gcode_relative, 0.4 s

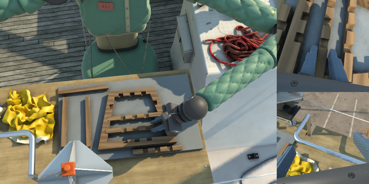R 622 -479 348, 81 19 -56, 42 -86 31, 110. L 689 93 45, -2 -66 -75, -100 3 0, 22. Camera 1072 -35 1212, -42 7 -91, 13 99 1

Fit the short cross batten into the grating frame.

T1 G91 G1 X-0.7 Y-0.4 Z0.3
T2 G91 G1 X47.0 Y-11.7 Z40.6 A0.6 B0.1 C0.0 S21.9
